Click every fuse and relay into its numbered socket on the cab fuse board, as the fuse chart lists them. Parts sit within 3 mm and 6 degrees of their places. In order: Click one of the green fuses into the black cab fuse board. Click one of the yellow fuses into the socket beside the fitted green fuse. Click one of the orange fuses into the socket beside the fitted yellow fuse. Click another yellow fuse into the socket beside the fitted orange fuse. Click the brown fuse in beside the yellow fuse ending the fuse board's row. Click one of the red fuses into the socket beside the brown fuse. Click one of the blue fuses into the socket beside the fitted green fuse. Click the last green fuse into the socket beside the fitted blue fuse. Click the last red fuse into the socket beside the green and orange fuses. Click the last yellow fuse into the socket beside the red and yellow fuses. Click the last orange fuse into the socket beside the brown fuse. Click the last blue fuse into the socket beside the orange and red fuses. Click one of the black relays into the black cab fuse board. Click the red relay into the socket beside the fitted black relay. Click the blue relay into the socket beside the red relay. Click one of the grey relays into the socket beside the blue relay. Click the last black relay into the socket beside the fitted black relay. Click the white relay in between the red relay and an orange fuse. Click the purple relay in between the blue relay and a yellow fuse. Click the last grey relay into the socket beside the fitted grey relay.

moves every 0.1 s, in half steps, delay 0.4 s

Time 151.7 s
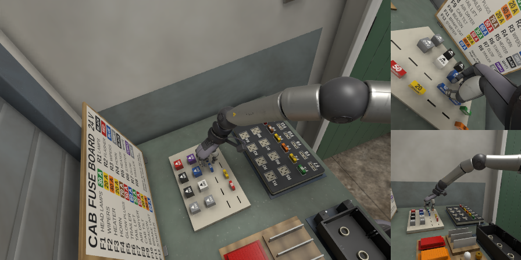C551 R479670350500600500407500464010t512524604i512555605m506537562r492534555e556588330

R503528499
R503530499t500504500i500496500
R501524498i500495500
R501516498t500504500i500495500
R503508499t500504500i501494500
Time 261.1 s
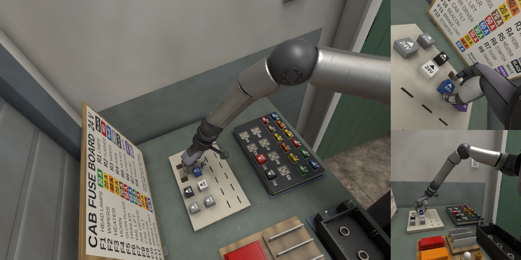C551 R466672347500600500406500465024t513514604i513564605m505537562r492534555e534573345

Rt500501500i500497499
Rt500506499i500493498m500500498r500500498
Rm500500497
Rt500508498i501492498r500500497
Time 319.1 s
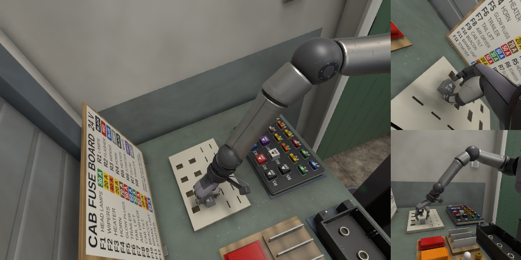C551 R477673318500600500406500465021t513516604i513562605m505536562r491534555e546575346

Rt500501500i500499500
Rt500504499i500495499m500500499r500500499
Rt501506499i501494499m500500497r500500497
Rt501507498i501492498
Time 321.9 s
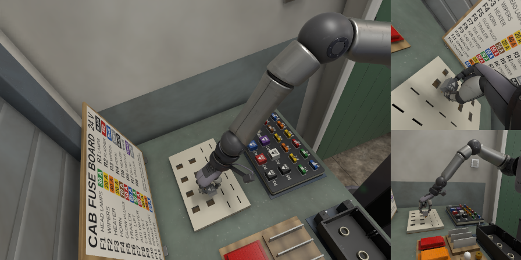C551 R480664323499600500406500465014t512520604i513557605m506537554r491535549e549565350

R589498613e529462570
R589498613498502499500e530468575
R588498615e533474583
R588498615e538478590
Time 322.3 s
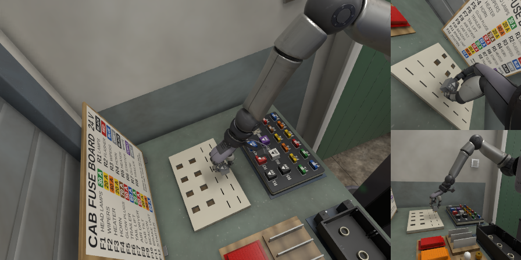C551 R493661342499600500406499466014t512520604i513557605m506537554r491535549e553555358

R588500615501502498500e543482593
R587502610
R582506605501502498500
R570516589
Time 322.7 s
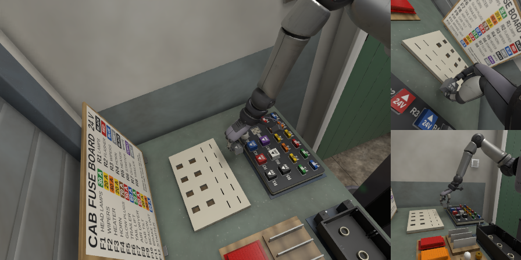C551 R507661360499600500406499467014t512520604i513557605m506537554r491535549e558550370

R555528570
R537534545
R521532525t502508499i501494499r500501499
R510524510
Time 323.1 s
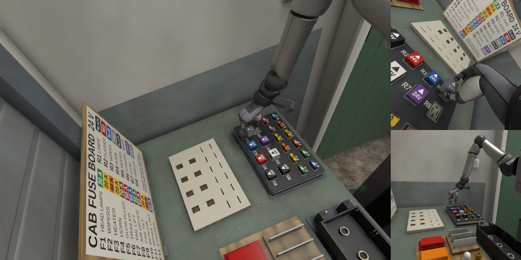C551 R518661376500600500405500467014t512520604i513557605m506537554r491535549e565548384

R505516503
R503508499
R501504498t500506498
hold
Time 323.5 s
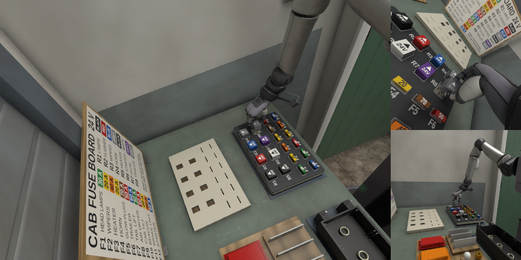C551 R525666386500600500405500467014t513521605i513557605m506537554r491535548e566551392

hold
hold
hold
hold
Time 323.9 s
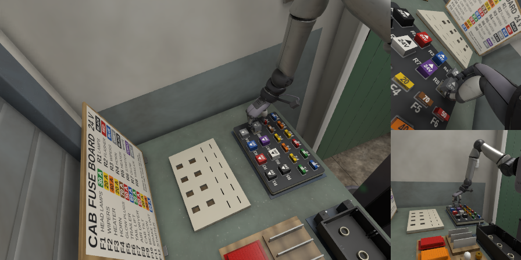C551 R526668386500600500405500468014t514521604i513557605m506537554r491536548e565553393

hold
R499498497
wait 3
R500500500500502500500
R500504500
R500506500
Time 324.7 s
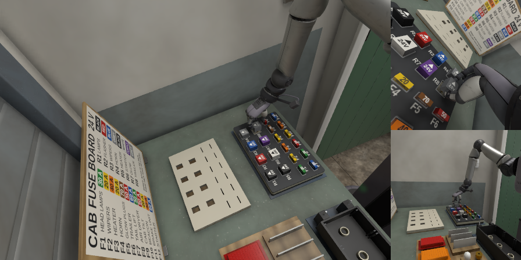C551 R526668386500600500405500468014t513521604i513557605m506537554r491536548e565553392

R503510499
R503512499
R501512498
R501508498
hold
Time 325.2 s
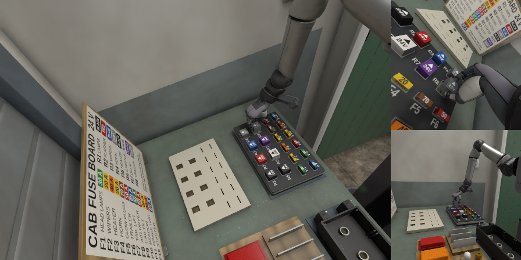C551 R525669386500600500405500468014t513521604i513557605m506537554r491536548e565553392

hold
hold
Rt500514497i502485496m500500501r500500501
R503506499t502525492i504475490
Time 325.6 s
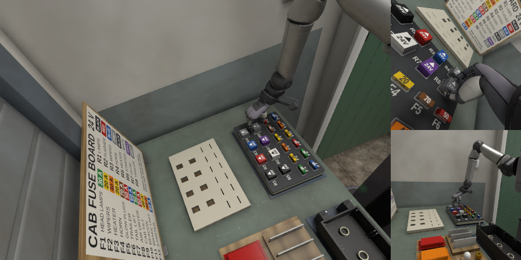C551 R525670386500600500405500468014t513521604i513557605m506537554r491536548e564555393

R503512499t502531487i505469485m500500499
R503518499t503531487r500500499
R503522499t503532486i506469485
R503526499500500500500
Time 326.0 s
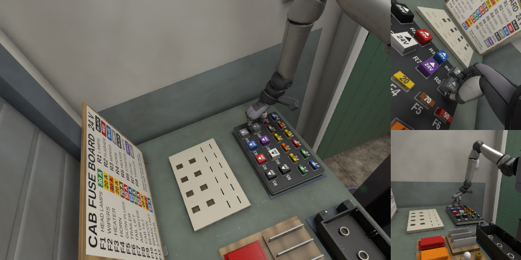C551 R525671386500600500405500468013t513521604i513557605m506537555r491536548e563555393

R500526500r500500499
R500522500
R500506500
R502498501
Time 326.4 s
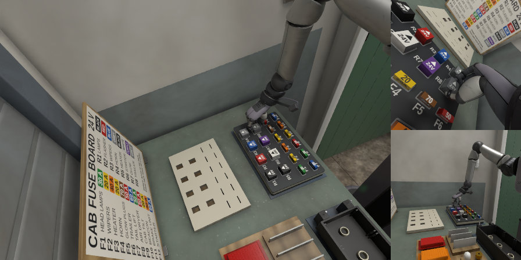C551 R526672386500600500405500468012t512522604i513556605m506537553r491536548e563556393

R502494501
R500492500
hold
hold
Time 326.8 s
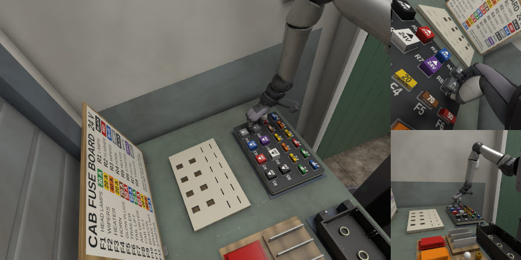C551 R526673386499600500405499468012t512522604i513556605m506537553r491536547e562557393

hold
R501498498t503525491i504476490m500500499
Rt501509498i501491498m500500499
R503488499t500499500i501501500m500500501
R502472501t500498500i501502500m500500501
R503444499t500497500i500503500
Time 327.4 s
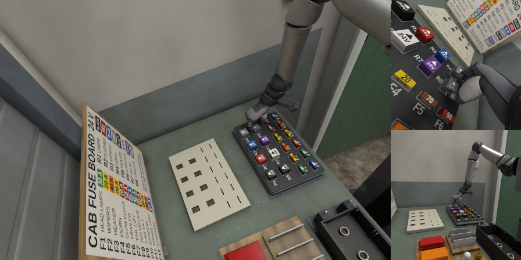C551 R526672386500600500405500468013t512522604i513556605m506537553r491536547e563556393

R507418499t500500499i500499500
R521394502t500495500i500505500m500500502r500499502e573414487
R537382506t501488500i500513500m500499505r500499504e581404464
R562390515t501480500i500522500m500500505r500499504e572408437
R583408519t501478500i500522499m500500505r500499505e554422415
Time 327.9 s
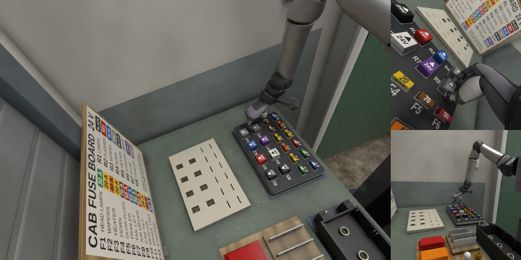C551 R525669386500600500405500468017t512519604i513558605m506537554r491536547e564553392

R592432522t500482499i500515499m500500504r500499504e531444412
R590452518t500489499i500510499r500500503e511466420
R573468516r500500502e501482439
R553480510e496492457
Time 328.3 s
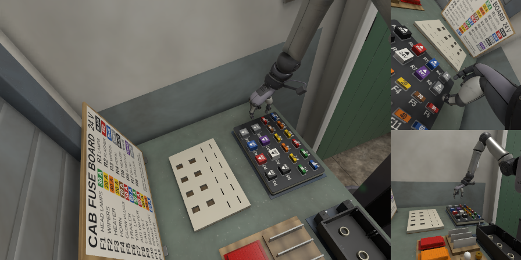C551 R530652387500600500405500468034t513508604i513571606m506537558r491535550e576539388

R531490505e489500469
R517496502e484506478
Rm500500501e485506485
R503500499
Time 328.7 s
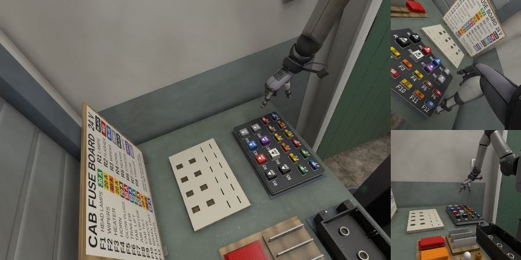C551 R542643390500600500405500468060t513490603i513588604m506537562r491534554e580532375

hold
hold
hold
hold
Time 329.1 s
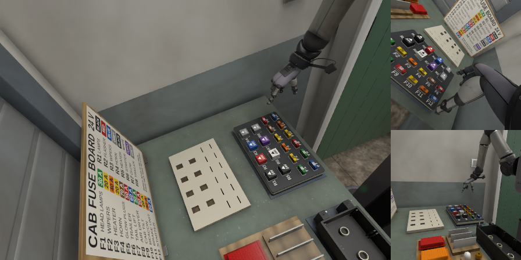C551 R548642392500600500405500468060t513489603i513588604m506537562r491534555e578532371

hold
hold
hold
hold
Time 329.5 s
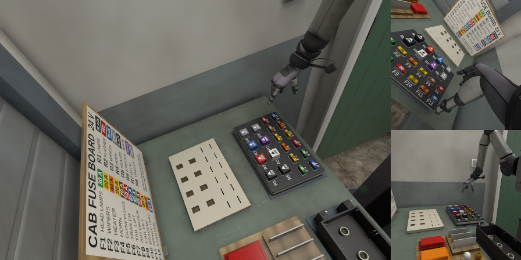C551 R548642392500600500405500468060t513489603i513588604m506537563r491534555e577532370

hold
hold
hold
hold
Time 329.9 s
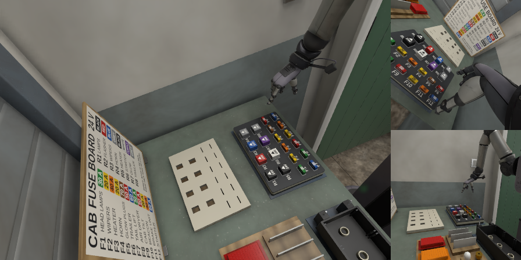C551 R548642392500600500405500468060t513489603i513588604m506537563r491534555e577532370

done
